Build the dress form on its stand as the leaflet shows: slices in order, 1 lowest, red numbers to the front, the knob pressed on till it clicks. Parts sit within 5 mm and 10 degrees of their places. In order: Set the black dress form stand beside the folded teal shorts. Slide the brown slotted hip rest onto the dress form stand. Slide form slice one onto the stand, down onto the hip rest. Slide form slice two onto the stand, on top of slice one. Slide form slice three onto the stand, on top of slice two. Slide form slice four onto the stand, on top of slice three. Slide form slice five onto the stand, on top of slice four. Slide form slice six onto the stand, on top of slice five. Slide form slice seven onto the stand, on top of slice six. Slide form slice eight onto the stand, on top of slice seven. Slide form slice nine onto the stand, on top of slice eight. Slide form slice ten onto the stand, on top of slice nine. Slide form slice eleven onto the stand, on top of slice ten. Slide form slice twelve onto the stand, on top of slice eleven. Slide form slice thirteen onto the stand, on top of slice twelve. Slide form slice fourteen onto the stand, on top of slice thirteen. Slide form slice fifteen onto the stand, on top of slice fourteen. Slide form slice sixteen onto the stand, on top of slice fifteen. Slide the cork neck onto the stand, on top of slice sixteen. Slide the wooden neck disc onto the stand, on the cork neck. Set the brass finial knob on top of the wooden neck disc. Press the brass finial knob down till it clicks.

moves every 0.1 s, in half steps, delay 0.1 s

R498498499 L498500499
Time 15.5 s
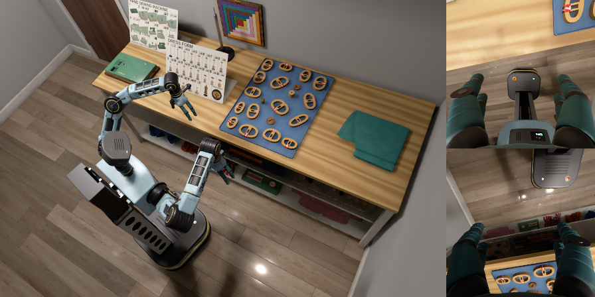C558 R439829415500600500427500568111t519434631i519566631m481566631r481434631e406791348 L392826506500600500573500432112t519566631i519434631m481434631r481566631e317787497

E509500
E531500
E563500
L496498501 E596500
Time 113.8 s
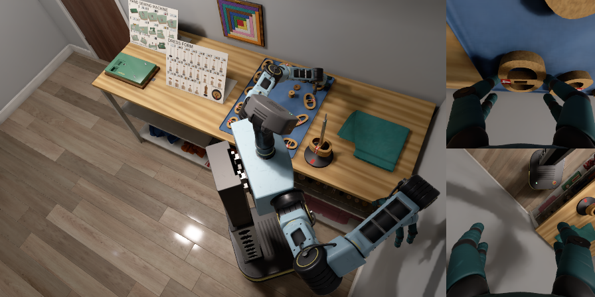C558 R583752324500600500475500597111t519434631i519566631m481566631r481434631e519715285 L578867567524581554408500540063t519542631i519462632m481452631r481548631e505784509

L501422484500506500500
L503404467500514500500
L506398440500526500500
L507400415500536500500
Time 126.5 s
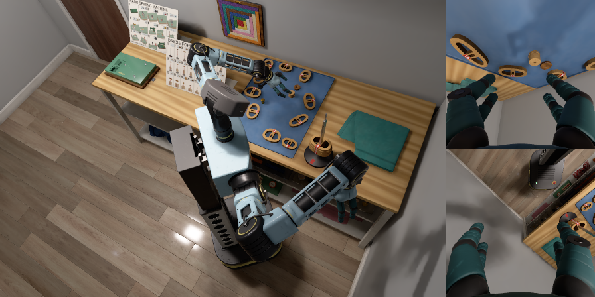C558 R548752344500600500475500597111t519434631i519566631m481566631r481434631e484715306 L524841542559581509483501599079t519548631i519453631m481452631r481548631e425761532

L466516636501450501500
L466516636503450500500
L466514636503450500500
L466514636503450500500
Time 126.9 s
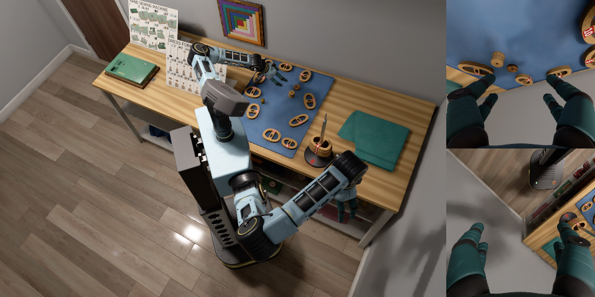C558 R547752344500600500475500597111t519434631i519566631m481566631r481434631e484715306 L519844564554581524458501591079t519548631i519453631m481452631r481548631e426761533

L468514635501450501500
L468514635501450501500
L468514635501450501500
L469516633501450501500
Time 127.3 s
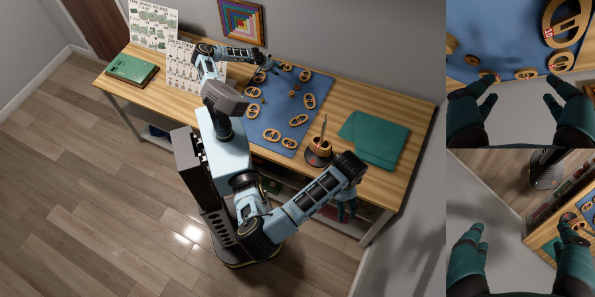C558 R547752344500600500475500597111t519434631i519566631m481566631r481434631e484715306 L513847586545581538435501576079t519548631i519453631m481452631r481548631e430764534

L471524625503454500500
L475534609503458500500
L479538583503466500500
L485536556501476501500
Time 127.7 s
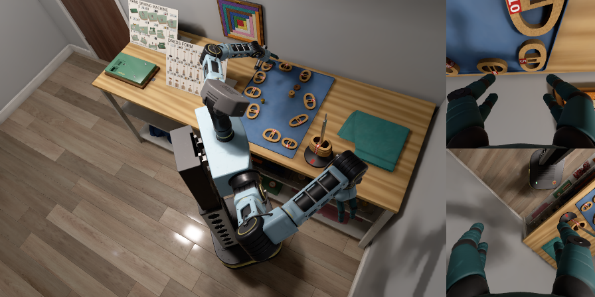C558 R547752344500600500475500597111t519434631i519566631m481566631r481434631e484715305 L508851607534581548418501557079t519548631i519453631m481452631r481548631e440769536

L490526529
hold
hold
L501500499501498499500
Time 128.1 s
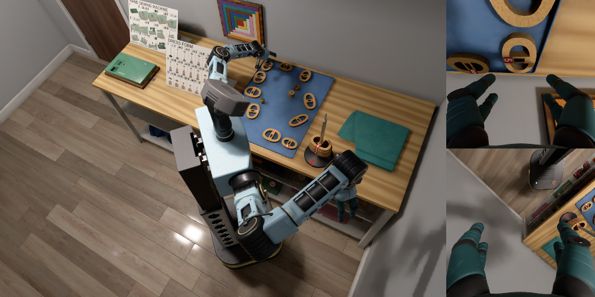C558 R548752344500600500475500597111t519434631i519566631m481566631r481434631e484715305 L506856615528581551412500548079t519548631i519453631m481452631r481548631e447773536

L501498499
hold
L500498497500500500500
L501504499t500495500i500504500m500504500r500495500
L504518498
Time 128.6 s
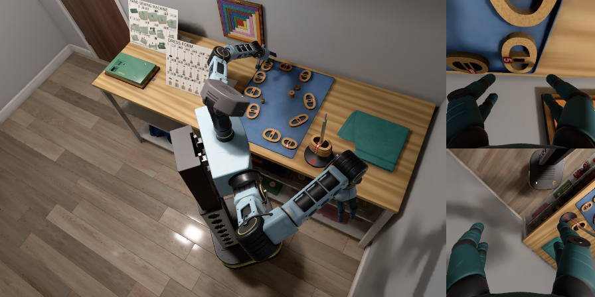C558 R547752344500600500475500597111t519434631i519566631m481566631r481434631e484715305 L506856615528581552412500547079t519548631i519453631m481452631r481548631e447774536

L504530501t500498500i500502500m500501500r500499500
L504538501t500492500i500513500m500512500r500488500
L503540500t500499500i500501500m500502500r500499500
L501534499
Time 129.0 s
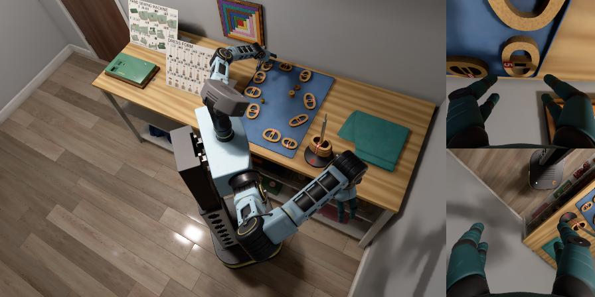C558 R547752344500600500475500597111t519434631i519566631m481566631r481434631e484715305 L507860615528581552412500547069t519543631i519457631m481457631r481543631e450776536

L499526499i500496500
Lr500502500
L501506496e514500499
L507500493e510498501
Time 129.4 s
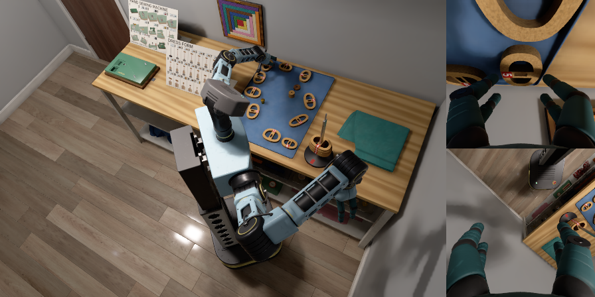C558 R547752344500600500475500597111t519434631i519566631m481566631r481434631e484715305 L507865615528581552412500547068t519542631i519458631m481458631r481542631e453780535

L512498492e511496499
L515498489
L518496489
L518498486
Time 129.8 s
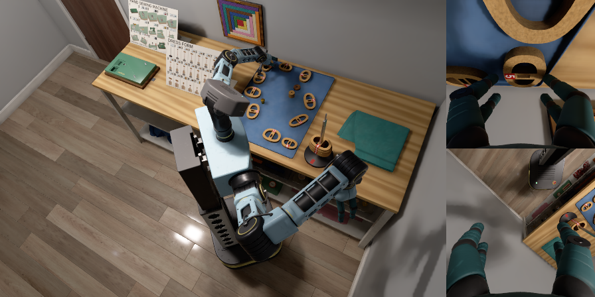C558 R547752344500600500475500597111t519434631i519566631m481566631r481434631e484715305 L509866615528581552412500547069t519543631i519458631m481458631r481543631e455779535

L514500488
L504504490
L495508493
L491510495
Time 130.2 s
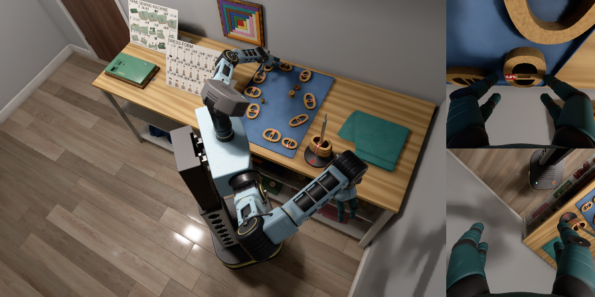C558 R547752344500600500475500597111t519434631i519566631m481566631r481434631e484715306 L511866613528581552412500547069t519543631i519458631m481458631r481543631e456779535

L491508498
L494504497
hold
hold
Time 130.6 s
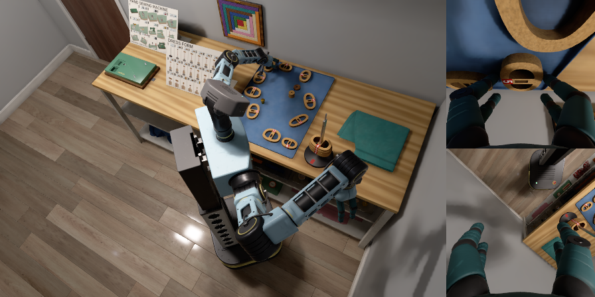C558 R547752344500600500475500597111t519434631i519566631m481566631r481434631e484715306 L510868613528581552412500547069t519543631i519458631m481458631r481543631e456780534

hold
hold
hold
L498496496
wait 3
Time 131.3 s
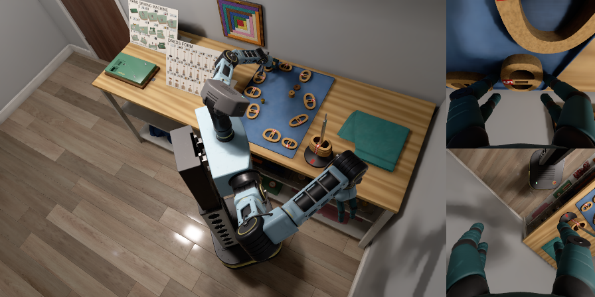C558 R547752344500600500475500597111t519434631i519566631m481566631r481434631e484715306 L510867612528581552412500547069t519543631i519458631m481458631r481543631e455779535

hold
Lt500494501i500510500
hold
hold
Li500506500
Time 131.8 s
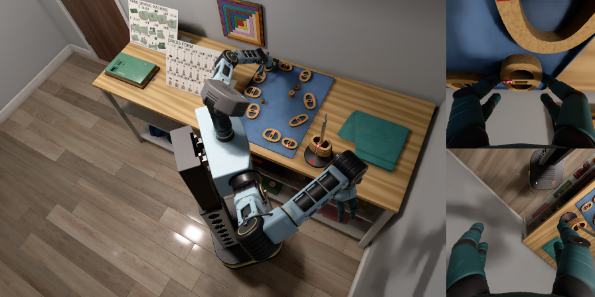C558 R547752344500600500475500597111t519434631i519566631m481566631r481434631e484715306 L510867612528581552412500547059t519539632i519464631m481458631r481543631e455779535

Lt500496499i500509499
Lt500494499i500512499
Lt500493498i500514498
Lt500491498i500516498
L500498497t500490498i500518497
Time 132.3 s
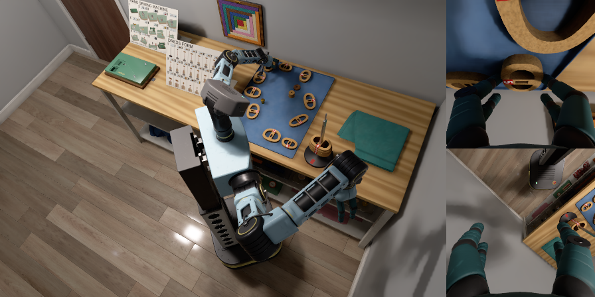C558 R547752344500600500475500597111t519434631i519566631m481566631r481434631e484715306 L510867612528581552412500547057t519539631i519465631m481458631r481543631e455779535

hold
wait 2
L499474499
L498448496
L503420481500504500500
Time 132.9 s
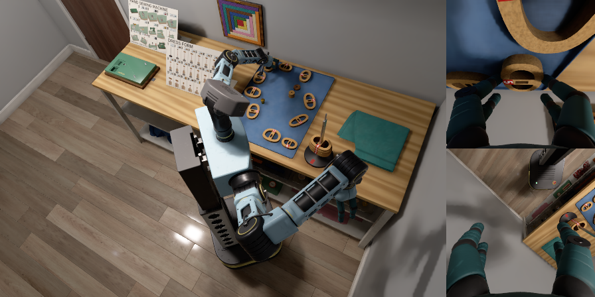C558 R547752344500600500475500597111t519434631i519566631m481566631r481434631e484715306 L510867612528581552412500547057t519538630i519466631m481458631r481543631e455779535

L508404461500510500500
L518404432500522500500
L525410407500530500500
L529418389500538500500
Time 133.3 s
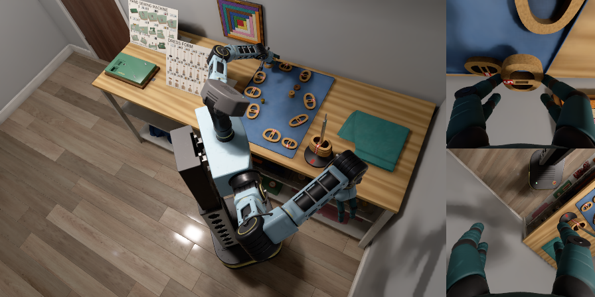C558 R547752344500600500475500597111t519434631i519566631m481566631r481434631e484715306 L512854608530581550414500551057t519538630i519466631m481458631r481543631e445771536

L533420382500540500500
L534422378500542500500
L533424376500542500500
L533424376499542499500
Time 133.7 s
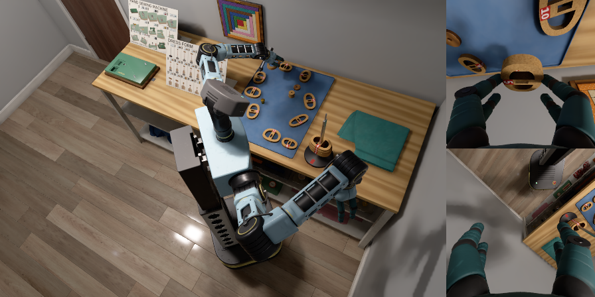C558 R547752344500600500475500597111t519434631i519566631m481566631r481434631e484715306 L517841590539581544426499568057t519538630i519466631m481458631r481543631e433765535

L534424378499542499500
L534424378499542499500
L534426378499542501500
L533426376499542501500
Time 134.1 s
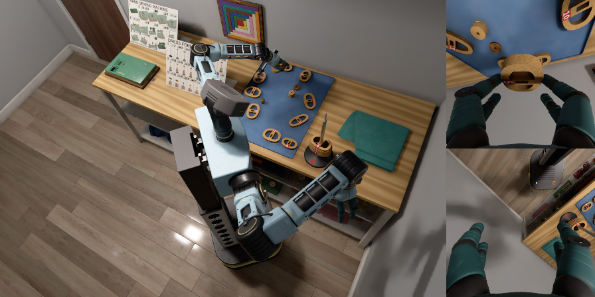C558 R547752344500600500475500597111t519434631i519566631m481566631r481434631e484715306 L523829571548581534443500582057t519538630i519466631m481458631r481543631e426762533

L533426376499542501500
L533426376499542499500e497504500
L534426378499542499500
L534426378499542499500
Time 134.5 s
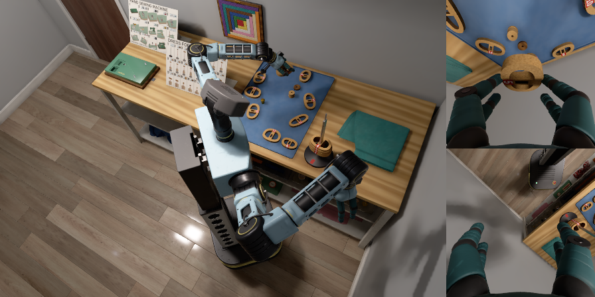C558 R548752344500600500475500597111t519434631i519566631m481566631r481434631e484715306 L529818551554581522463499593057t519538630i519466631m481458631r481543631e424761532

L536426376499542501500
L536426376499542501500
L536424376499542501500
L533426376499542499500
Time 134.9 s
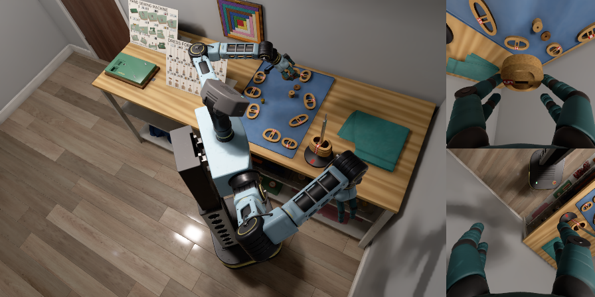C558 R547752344500600500475500597111t519434631i519566631m481566631r481434631e484715306 L535806532558581510484499599057t519538630i519466631m481458631r481543631e427762533

L533424376499542499500
L532426378499542499500
L533426379500542500500
L535426381500542500500
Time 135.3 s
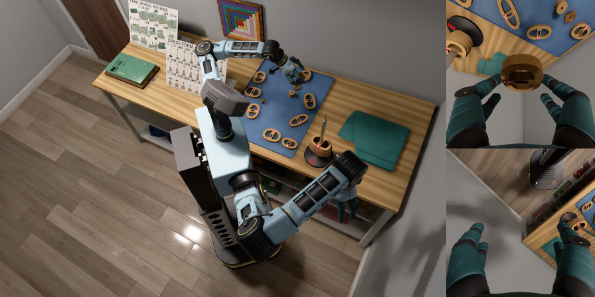C558 R547752344500600500475500597111t519434631i519566631m481566631r481434631e484715305 L541794513558581497507500600057t519538630i519466631m481458631r481543631e436762536

L536426379499542501500
L536424379497542500500
L534426378499542499500e607480489
L533432376499540499500
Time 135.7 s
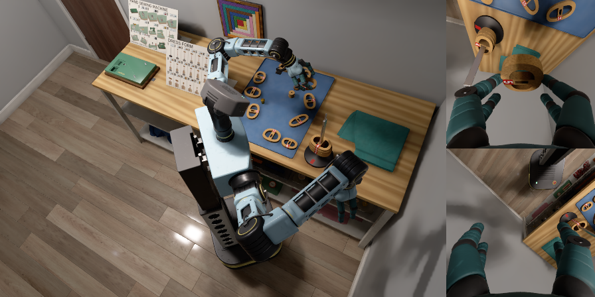C558 R548753344500600500475500597111t519434631i519566631m481566631r481434631e484715305 L547782493555582483529500596057t519538630i519466631m481458631r481543631e452761537

L534444375499540499500
L534460375499538499500
L534476375499536499500
L533492379499534499500
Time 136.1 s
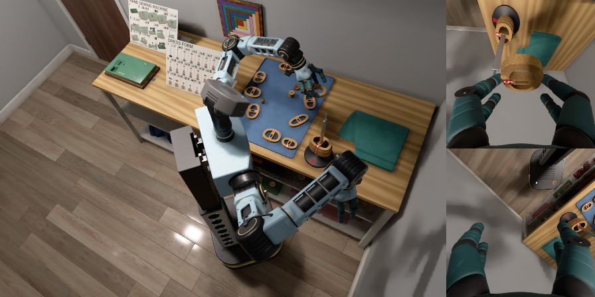C558 R547752344500600500475500597111t519434631i519566631m481566631r481434631e484715305 L553773473550581471550500587057t519538630i519466631m481458631r481543631e470758533

L532502386499532499500
L526506405499526499500
L517506430499518499500
L509504457
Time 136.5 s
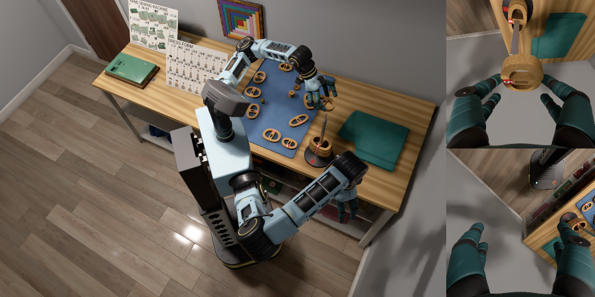C558 R548753344500600500475500597111t519434631i519566631m481566631r481434631e484715305 L559772455544581462564501577057t519538630i519466631m481458631r481543631e485757526

L502500480500506497500
hold
hold
L497500500500500500500
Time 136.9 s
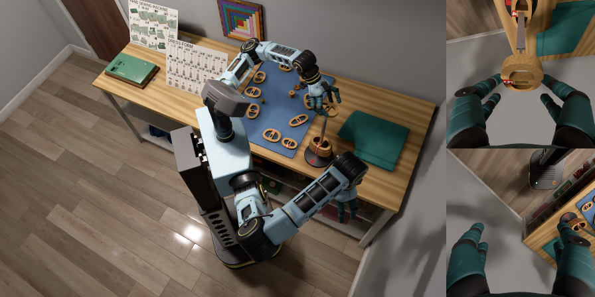C558 R548753344500600500475500597111t519434631i519566631m481566631r481434631e484715305 L560773449543581460568500573057t519538630i519466631m481458631r481543631e488757523

hold
L497508500499502501500
L499522499496506502500
L499540499496508502500e495518506
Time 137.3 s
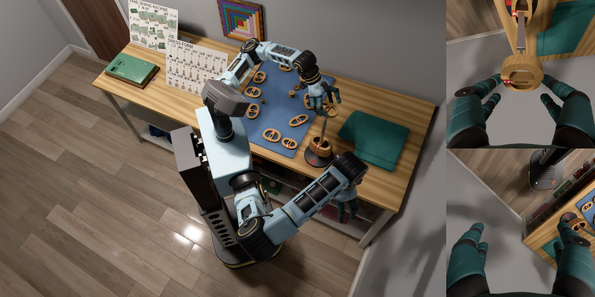C558 R548753344500600500475500597111t519434631i519566631m481566631r481434631e484715305 L560773449542581460568500573057t519538630i519466631m481458631r481543631e489757523

L497556500496508502500e489520509
L497564500e489524509
L496568502
L497562500
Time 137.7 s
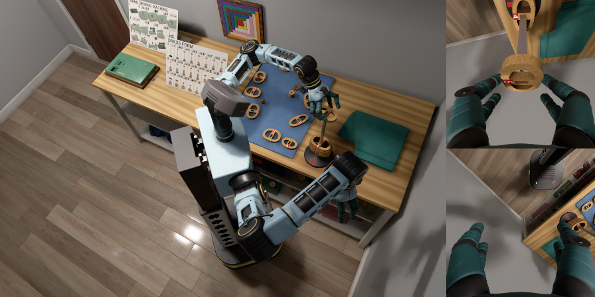C558 R548753344500600500475500597111t519434631i519566631m481566631r481434631e484715305 L560782449540581456571503570057t519538630i519466631m481458631r481543631e487760525

L497552500
L497542500
L497536500
L497538500
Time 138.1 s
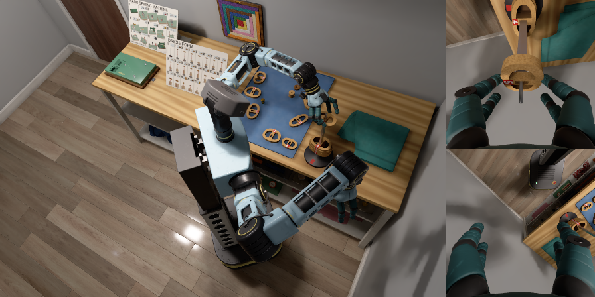C558 R548753344500600500475500597111t519434631i519566631m481566631r481434631e484715305 L560791449540580456571503570057t519538630i519466631m481458631r481543631e486764526

L497548500
L497564500
L497582500
L497596500
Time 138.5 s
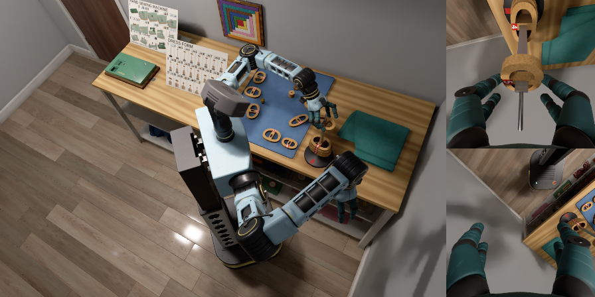C558 R548753344500600500475500597111t519434631i519566631m481566631r481434631e484715305 L560799449540581456571503570057t519538630i519466631m481458631r481543631e485767526

L497602500
L496604502
L497604500e494534497
L497604500e497534495
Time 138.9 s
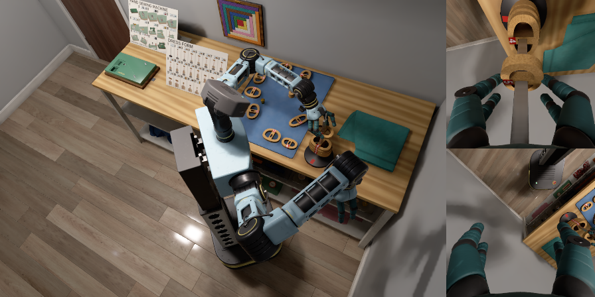C558 R548753344500600500475500597111t519434631i519566631m481566631r481434631e484715305 L560815449540581456571503570057t519538630i519466631m481458631r481543631e484773526

L497600500e498534493
L496588502e498532493
L497570500e500524494
L497548500
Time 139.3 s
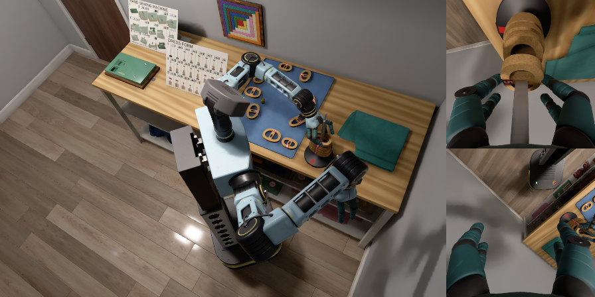C558 R548753344500600500475500597111t519434631i519566631m481566631r481434631e484715305 L560831449540581456571503570057t519538630i519466631m481458631r481543631e483779526

hold
L497510500
hold
hold
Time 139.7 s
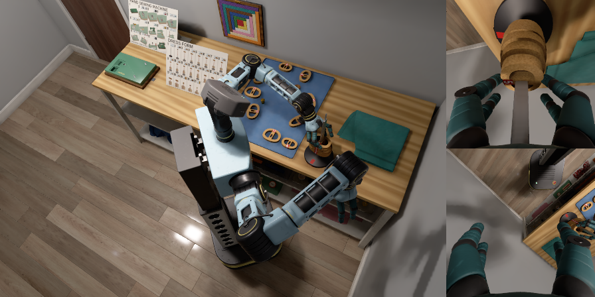C558 R548753344500600500475500597111t519434631i519566631m481566631r481434631e484715305 L560836449540580456571503570057t519538630i519466631m481458631r481543631e483780525

hold
hold
hold
L497500503
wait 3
Lt500499501i500501500
L497496503
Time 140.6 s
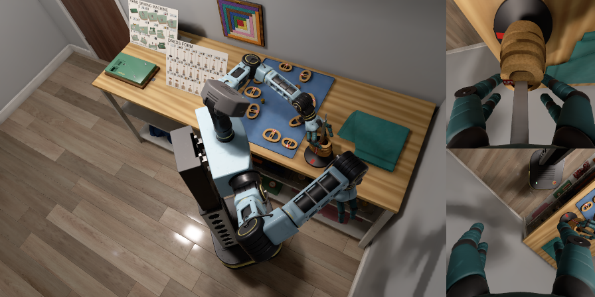C558 R548753344500600500475500597111t519434631i519566631m481566631r481434631e484715305 L560836449540580456571503570057t519538630i519465631m481458631r481543631e483781525

Lt500501500i500499500m500499500r500501500
L493494505t500503499i500498500m500496500r500504500
L480490517t500504499i500497500
L462482533m500499500r500501500
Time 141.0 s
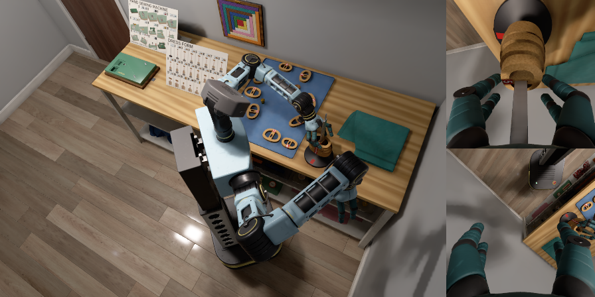C558 R548753344500600500475500597111t519434631i519566631m481566631r481434631e484715305 L560835449540581456571503570062t519541630i519463632m481456631r481544631e483780525

L439474556t500503500i500494500m500501500r500499500
L420474574500498500500t500502501i500494500
L405494576503492500500t500501501
L396524568503484500500
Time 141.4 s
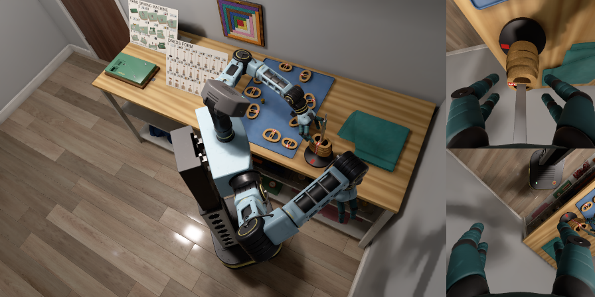C558 R548753344500600500475500597111t519434631i519566631m481566631r481434631e484715305 L550832458541580457571502571071t519545630i519457632m481456631r481545631e473778531

L399562549503476500500
L405590531503470500500
L416602519503472500500
L424598515503476500500
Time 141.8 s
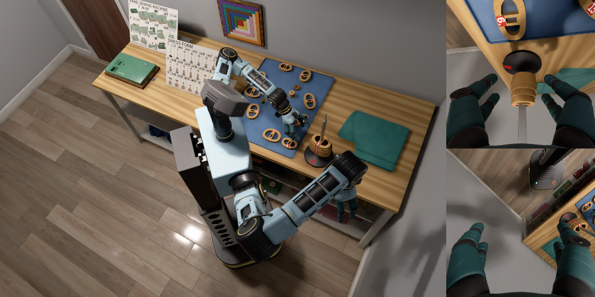C558 R547752344500600500475500597111t519434631i519566631m481566631r481434631e484715305 L535842466547581464561501580072t519544631i519456632m481456631r481545631e456776535

L438580515501484499500
L453560514
L472536510
hold
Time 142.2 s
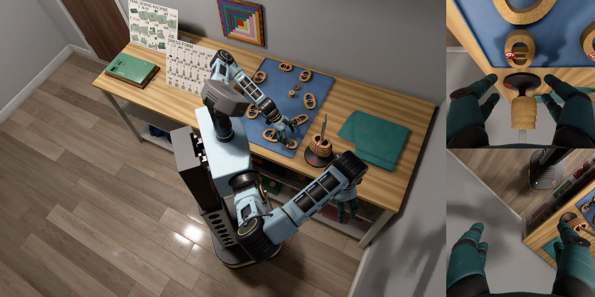C558 R547752344500600500475500597111t519434631i519566631m481566631r481434631e484715306 L526854469550581469553500585072t519544631i519456632m481456631r481544631e450778535

hold
hold
hold
hold
L500516497t500496501i500503500m500504500r500496500
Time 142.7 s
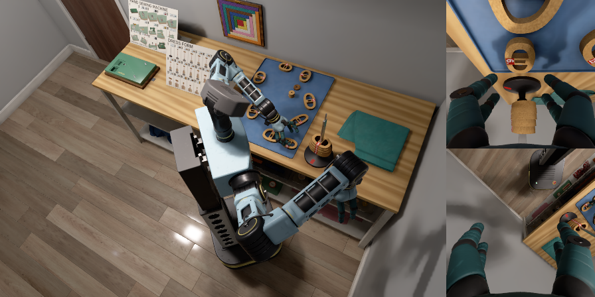C558 R548753344500600500475500597111t519434631i519566631m481566631r481434631e484715306 L525856469550581469553500585072t519544631i519456632m481456631r481544631e449778535

L501532496t500490500i500514499m500514499r500486499
L501546496499500501500t500495500i500505500m500505500r500495500
L501550496t500502500i500499500m500498500r500502500e522522493
L500548497i500494500
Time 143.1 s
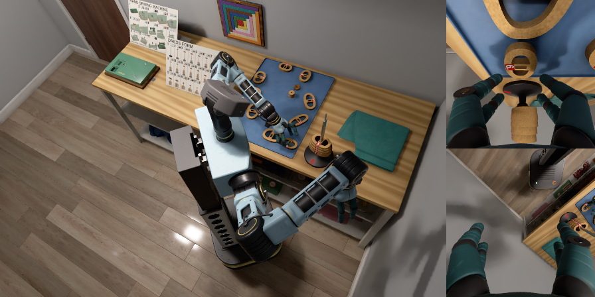C558 R548753344500600500475500597111t519434631i519566631m481566631r481434631e484715306 L526861469550581469553500585058t519538631i519463631m481464631r481537631e450781535

L499542499
L497528500r500502500
hold
hold
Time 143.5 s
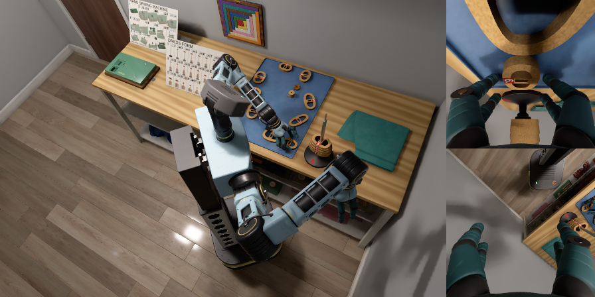C558 R548753344500600500475500597111t519434631i519566631m481566631r481434631e484715305 L526867469549581468553501585067t519542631i519458631m481458631r481542631e453784534

hold
hold
Lt500492500i500512500
hold
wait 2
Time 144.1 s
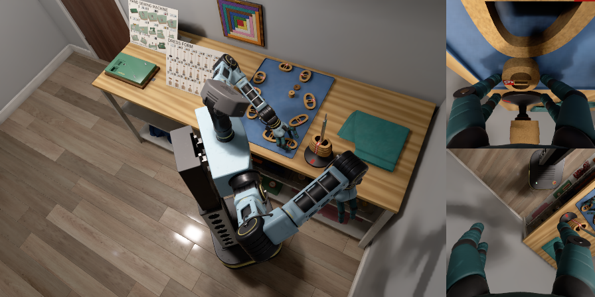C558 R548753344500600500475500597111t519434631i519566631m481566631r481434631e484715305 L526868469549581469553500585055t519537631i519465632m481458631r481542631e453784533

Lt500496500i500507499
Lt500495499i500510498
Lt500493499i500513498
Lt500492499i500515497
Lt500491499i500517497
Lt500490498i500518496
hold
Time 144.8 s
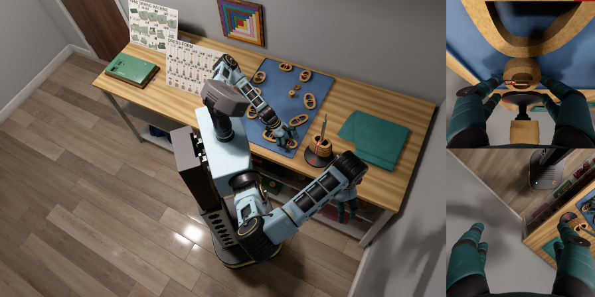C558 R548753344500600500475500597111t519434631i519566631m481566631r481434631e484715305 L526868469549581469553500585051t519536631i519469631m481458631r481542631e453784533

hold
L499476499
L499452499
L501420499
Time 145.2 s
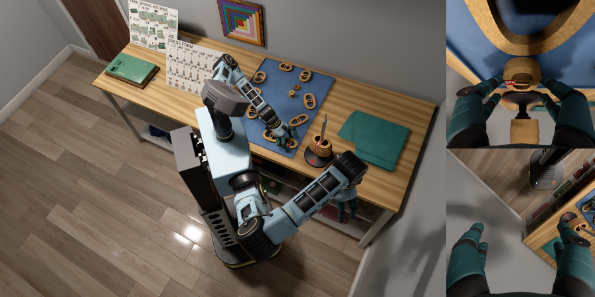C558 R548753344500600500475500597111t519434631i519566631m481566631r481434631e484715305 L526866469549581469553500585051t519535631i519469631m481458631r481542631e453784534

L504398496
L508380494500504500500
L512370489500506500500
L516364488500508500500
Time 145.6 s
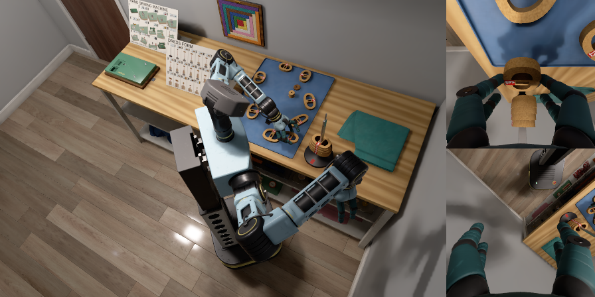C558 R547753344500600500475500597111t519434631i519566631m481566631r481434631e484715305 L527850468549581469553500585051t519535631i519469631m481458631r481542631e450778535

L519360485500508500500
L519360485500510500500
L519360485500510500500
L519360485500510500500e521468503
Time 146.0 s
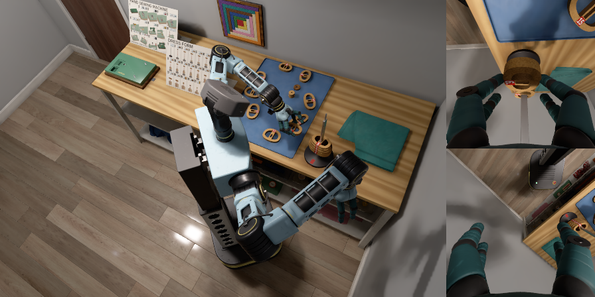C558 R548753344500600500475500597111t519434631i519566631m481566631r481434631e484715306 L530828466548581467557500582050t519535631i519469631m481458631r481542631e449772536

L519360485499508499500
L520358486499508499500
L520358486499508499500
L520358486500510500500
